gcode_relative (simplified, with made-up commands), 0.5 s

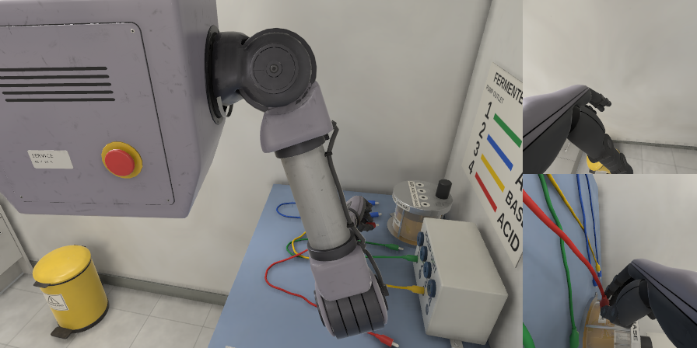R 393 -461 77, 28 -74 -61, 96 21 18, 7, tips 14 34 124, 21 58 126, 5 54 125, -12 43 56, -28 40 51. L 569 236 288, 7 -3 -100, -92 -38 -6, 96, tips 15 12 123, 26 -105 124, 5 -106 125, -16 -106 122, -40 -102 103. Base. Camera -419 -249 713, 86 10 -50, 9 -100 -4

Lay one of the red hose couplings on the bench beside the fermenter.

T1 G91 G1 X34.3 Y-4.9 Z-50.9 A-0.3 B0.0 C1.6 S0.0
